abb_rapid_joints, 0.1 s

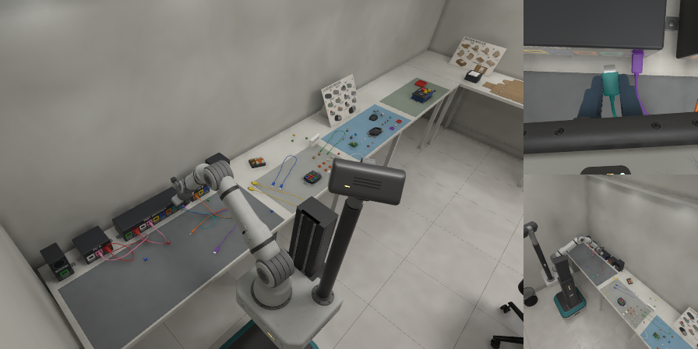R joints 93 55 85 15 16 -25, 38 -710 94, 5 -42 -91, -99 -15 1, 19. Torso joints 585. Base. Camera 617 432 1419, -54 -52 -66, -72 69 6
MoveAbsJ [93.1,54.6,85.0,15.0,16.2,-25.3], vmax, fine, tool0;
g_MoveTo 18.6;
Set_torso [584.9];
Set_base [0.0,0.0,0.0];

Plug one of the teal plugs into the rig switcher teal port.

MoveAbsJ [91.9,57.9,82.7,4.3,14.5,-8.4], vmax, fine, tool0;
g_MoveTo 0.1;
